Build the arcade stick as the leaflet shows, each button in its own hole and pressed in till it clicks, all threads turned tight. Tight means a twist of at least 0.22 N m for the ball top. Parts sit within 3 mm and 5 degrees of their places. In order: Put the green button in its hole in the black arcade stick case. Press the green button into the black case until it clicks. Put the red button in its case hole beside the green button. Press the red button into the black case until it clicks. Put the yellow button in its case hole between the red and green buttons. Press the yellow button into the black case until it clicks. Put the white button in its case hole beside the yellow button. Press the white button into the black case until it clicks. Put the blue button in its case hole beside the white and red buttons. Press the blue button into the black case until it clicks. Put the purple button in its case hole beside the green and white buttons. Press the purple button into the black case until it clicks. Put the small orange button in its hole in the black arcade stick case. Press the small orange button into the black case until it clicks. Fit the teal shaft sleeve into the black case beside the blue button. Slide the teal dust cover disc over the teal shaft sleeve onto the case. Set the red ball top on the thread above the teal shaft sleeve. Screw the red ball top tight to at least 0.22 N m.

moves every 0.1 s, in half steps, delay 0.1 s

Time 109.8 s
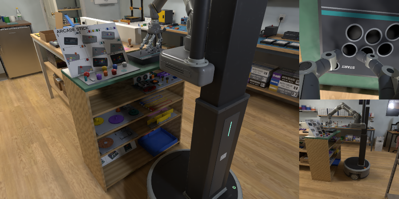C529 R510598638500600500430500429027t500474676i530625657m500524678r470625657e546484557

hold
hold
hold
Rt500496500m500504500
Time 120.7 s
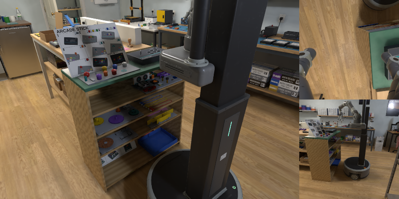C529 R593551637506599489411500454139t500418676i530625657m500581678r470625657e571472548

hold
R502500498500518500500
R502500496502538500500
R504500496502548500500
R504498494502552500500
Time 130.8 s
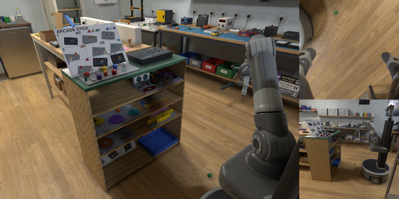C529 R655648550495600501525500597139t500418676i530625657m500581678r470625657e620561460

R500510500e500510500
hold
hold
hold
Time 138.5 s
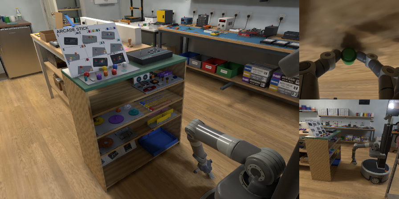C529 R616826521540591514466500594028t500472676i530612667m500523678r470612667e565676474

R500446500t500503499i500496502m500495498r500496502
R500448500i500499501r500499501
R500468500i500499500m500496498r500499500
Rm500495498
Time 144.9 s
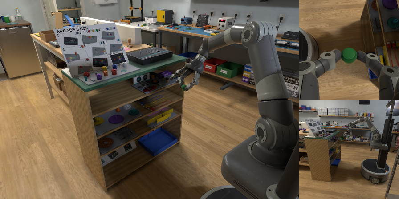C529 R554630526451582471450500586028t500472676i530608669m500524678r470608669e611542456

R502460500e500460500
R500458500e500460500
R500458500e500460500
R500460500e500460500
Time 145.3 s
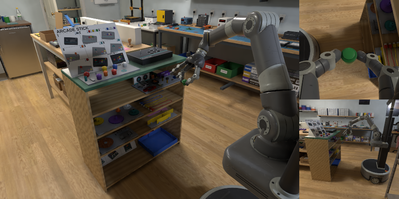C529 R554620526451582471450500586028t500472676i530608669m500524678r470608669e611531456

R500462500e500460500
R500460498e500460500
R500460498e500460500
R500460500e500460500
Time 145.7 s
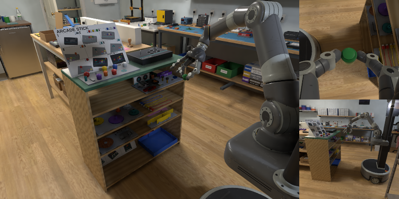C529 R554612526451582471449500586028t500472676i530608669m500524678r470608669e611524456

R500460502e500460500
R500458500e500460500
R500460500e500460500
R500462500e500460500
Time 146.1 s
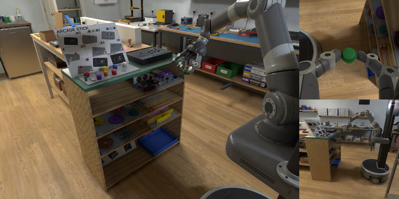C529 R554603526451582471449500586028t500472676i530608669m500524678r470608669e611516456

R500462500e500460500
R500458500e500460500
R500456500e500460500
R500460500e500460500
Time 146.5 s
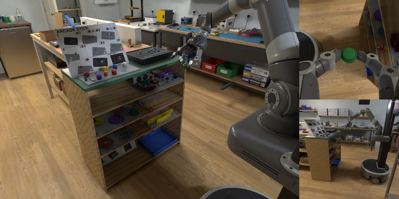C529 R554594526451582471450500586028t500472676i530608669m500524678r470608669e611507456

R500462500e500460500
R500462500e500460500
R500460500e500460500
R500460500e500460500
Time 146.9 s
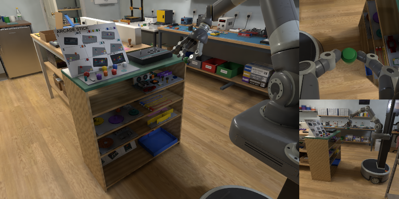C529 R554585527451582471450500586028t500472676i530608669m500524678r470608669e611498456

R500464500e500460500
R500468500e500462502
R500474498e500468502
R500482498e500478500
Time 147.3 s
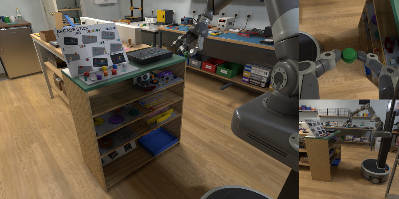C529 R554578527451582471449500586028t500472676i530608669m500524678r470608669e611489456

R500488500e500488500
hold
hold
hold
hold
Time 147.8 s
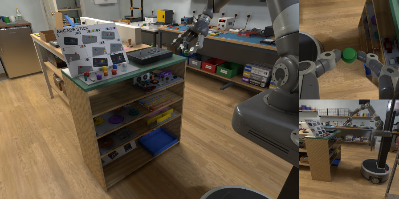C529 R554576526451582471450500586028t500472676i530608669m500524678r470608669e611486456

B502500500
B508500500
B517500500
B526500500
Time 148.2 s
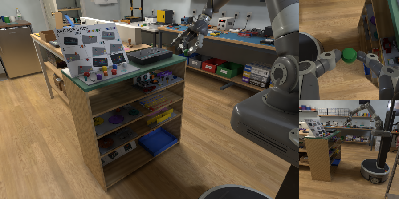C529 R553576528450582471450500586028t500472676i530608669m500524678r470608669e610486458

B535500500
B544500500
B551500500
B557500500
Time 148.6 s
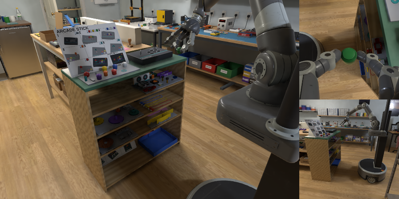C529 R543576542450582471450500586028t500472676i530608669m500524678r470608669e601486470

B561500500
B565500500
B567500500
B568500500
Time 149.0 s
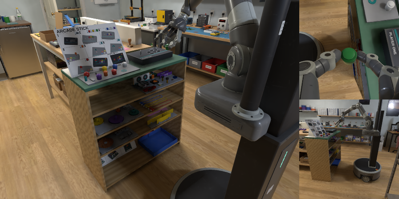C529 R527576564451582471450500586028t500472676i530608669m500524678r470608669e586486491

B567500500
B565500500
B561500500
B556500500
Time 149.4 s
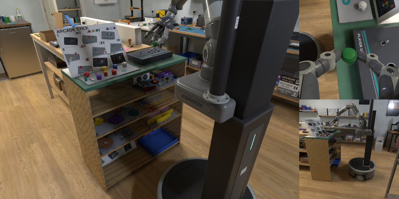C529 R510576588451582471450500586028t500472676i530608669m500524678r470608669e568486515

B550500500
B544500500
B536500500
B527500500
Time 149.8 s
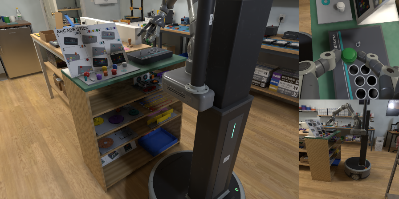C529 R497576606451582471449500586028t500472676i530608669m500524678r470608669e555486534

B517500500
B507500500
Rt500502500
hold
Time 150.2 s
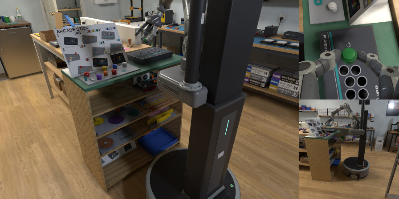C529 R493576611451582471449500586028t500472676i530608669m500524678r470608669e550486541

hold
hold
Ri500501499m500496499r500501499
Ri500502499r500502499
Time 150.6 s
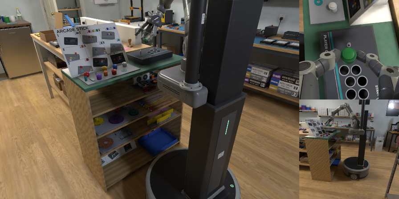C529 R494576611451582471450500586028t500471676i530608669m500523678r470608669e550486541

hold
hold
R493510512498498504500
R482522525496494508500
R473538542493490510500
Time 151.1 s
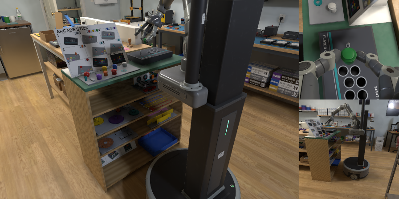C529 R493577612449581469448500586028t500471676i530610668m500523678r470610668e550487542

R467548550491488511500
R465552550491488513500
R467552546493490514500
R480548527496494508500
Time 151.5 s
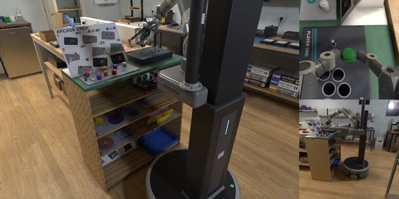C529 R485587623446574459441501580028t500471676i530610668m500523678r470610668e548505557

R494542508
R500528498
R500518498
R500508500
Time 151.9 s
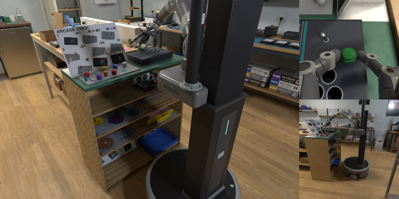C529 R484595625445572457439501579028t500471676i530610668m500523678r470610668e547516563

hold
hold
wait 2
Rt500502499m500498499
Rt500499500m500499500
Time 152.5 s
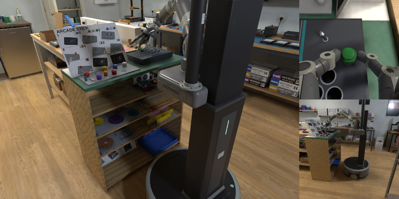C529 R484596625445572458439501580028t500471676i530610668m500523678r470610668e547516563

Rt500498500m500502500
Rt500497500m500503500
Rt500496500m500504500
Rt500495500i500504497m500507500r500504497
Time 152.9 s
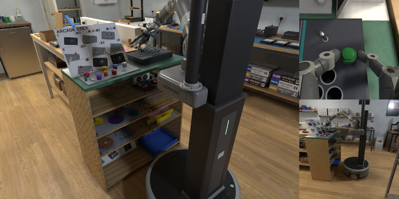C529 R484596625445572458439500580032t500469676i530610668m500525678r470610668e547516563

Rt500497500i500509493r500509493
Ri500511492r500511492
Ri500510492r500510492
Ri500506495r500506495
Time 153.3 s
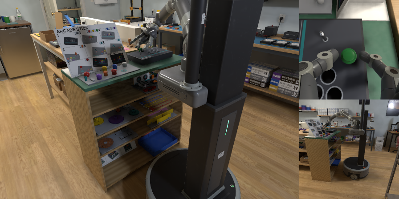C529 R484596625445572458439500580042t500466676i530618663m500531678r470618663e547516563

R500494500502500498500
R498484500506500492500i500504496r500504496
R498474498513500485500
R498466496517500479500
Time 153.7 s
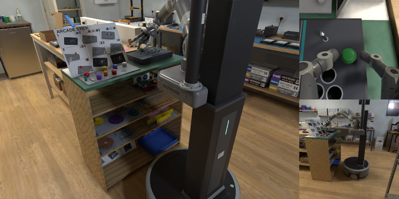C529 R484594625447574459439500580043t500466676i530621661m500532678r470621661e546514562

R498468498520498475500i500503497
R496478498522498473500
R496488496522498471500
R496490496520496473500i500503497
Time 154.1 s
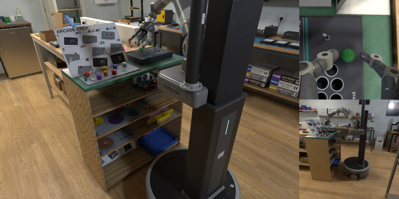C529 R484589625461588471439500579043t500466676i530620661m500532678r470621660e540503554

R496490498520496473500
R496494498522498473500i500503497
R496496496522496473500i500503497
R496500496522496473500i500506495
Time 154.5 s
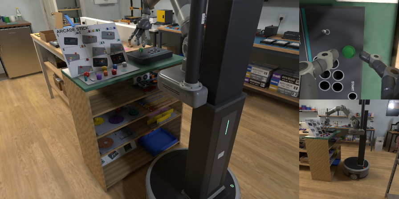C529 R483587624481597485438500578043t500466676i530619662m500532678r470621660e533495546

R496504498519496477500i500507494
R496504498515496483500
R500502498511498489500
hold
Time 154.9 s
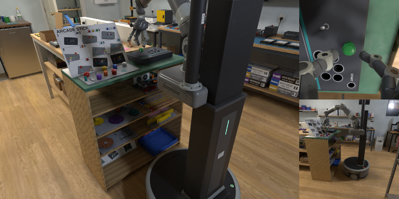C529 R483588624498600498435500576043t500466676i530624658m500532678r470621660e526492540

R500500500
hold
hold
R500518500
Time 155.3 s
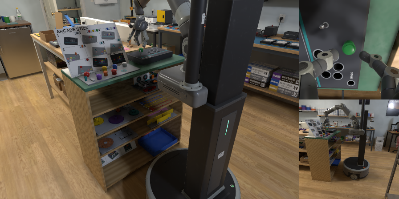C529 R483588624500600500435500576043t500466676i530625657m500532678r470621660e525491539

R498536500
R498538500
R500526500
R500512500
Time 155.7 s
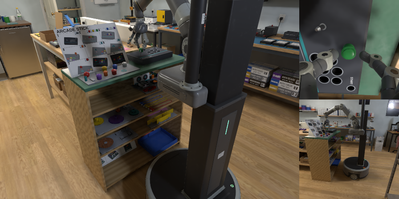C529 R483594624500600500435500576043t500466676i530625657m500532678r470621660e525493540

R500504500
hold
hold
Rt500505500m500496500r500504496
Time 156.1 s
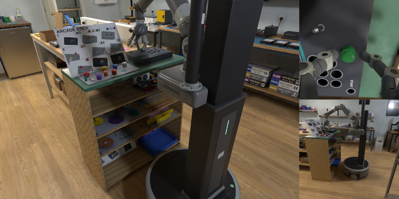C529 R483596624500600500435500576043t500466676i530625657m500532678r470621660e524493541

Rt500506500m500495500
hold
Rt500505500m500495500r500504496
Rt500507498i500499501m500491498r500503497
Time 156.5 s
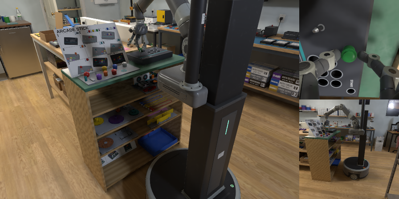C529 R483596624500600500435500576033t500471676i530625657m500527678r470620661e524493541

Rt500502500i500500499m500497500r500504496
Rt500504498i500499501m500495498r500504497
Rt500508497i500496503m500488496r500501499
R502496500t500510497i500493506m500485495r500496503
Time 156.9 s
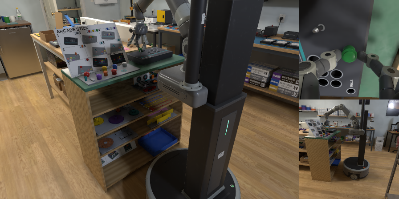C529 R483596624500600500435500576029t500473676i530622660m500525678r470621661e524493541

R504484502i500491507r500492506
R510472505t500510497i500492506m500485495r500492506
R531472514i500492506m500486495r500492506
R554478525t500509498i500492505m500486496r500492505
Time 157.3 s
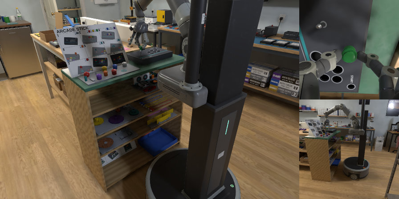C529 R485591625500600500435500576027t500474675i530613666m500525677r470614666e525492540

R572488535i500492505m500487496r500492505
R578494537i500496503r500492505
R574502535t500508497i500495503m500488496r500492504
R566506530i500496502m500489497
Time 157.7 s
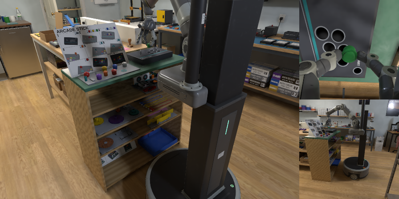C529 R500589632500600500435500576027t500474676i530607671m500525677r470604672e531492542

R551512523500500498500t500507498i500501499m500490497r500496502
R535512516t500506498r500495502
R517508509r500495502
hold
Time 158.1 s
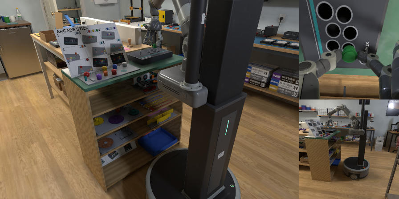C529 R511591637500600500435500576028t500474676i530602674m500525678r470597675e535494546

Rt500507498
hold
hold
R502512498
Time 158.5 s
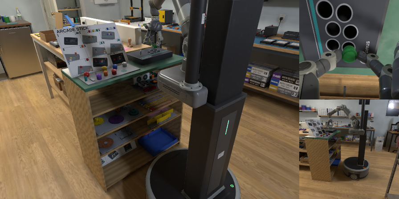C529 R511592637500600500435500576028t500473676i530603674m500525678r470595676e536494546

R502524498
R502522498
R500514500
R500512498
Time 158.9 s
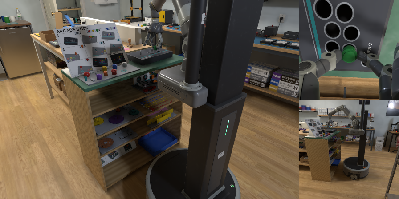C529 R511595637500600500435500576028t500473676i530603674m500525678r470595676e536494546

R500512498
hold
hold
hold
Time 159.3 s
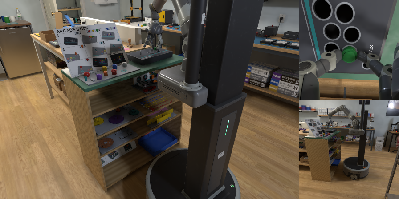C529 R511597636500600500435500576028t500473676i530603674m500525678r470595676e535495547

hold
Rt500505499i500504498m500492498
Rt500502499i500502499m500497499
Rt500499500i500499500m500501500
Rt500498500i500498501m500502500
Rt500497500m500503500
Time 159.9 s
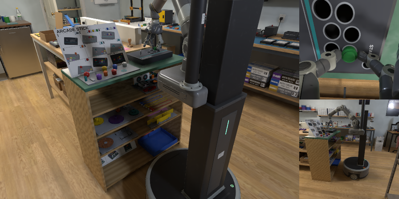C529 R511597636500600500435500576030t500473676i530604673m500526678r470595676e535495547

Rt500496500m500504500
Rt500495500i500511493m500505500r500514493
Ri500514491r500520489
Rt500497500i500516489m500502500r500522487
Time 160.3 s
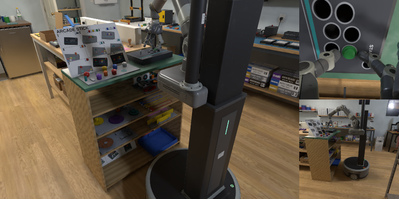C529 R511597636500600500435500576039t500468676i530608670m500531678r470601673e535495547

Ri500511491r500516489
R502498500i500509492r500511491
R506488494
R513478487i500504497r500504496
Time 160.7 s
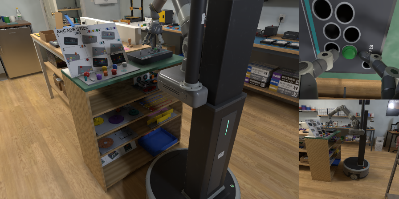C529 R511597637500600500435500576042t500466676i530621661m500532678r470620661e536495547

R522482475
R526492470i500501499
R517506479
R506516492
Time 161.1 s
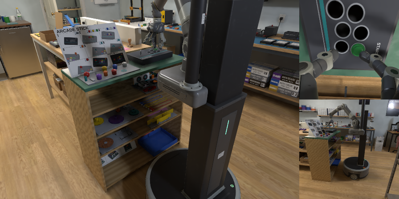C529 R515594632500600500435500576042t500466676i530624657m500532678r470624657e538490542

R500524498
R500524498
R500522498
Rm500502503
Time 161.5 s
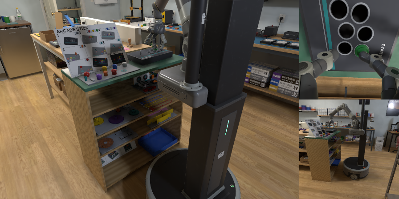C529 R516596631500600502435498576041t500466676i530624657m500531676r470624657e538489542

hold
Rm500503504
R500516494m500504504
R493494486
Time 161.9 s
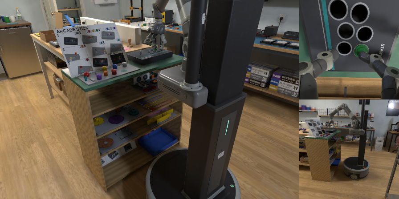C529 R516596631499600502435498576040t500466676i530624657m500530676r470624657e539489542

R482472473m500505504
R461464447496498498500m500502501
R447466426m500499499
R439478418500496500500m500497498
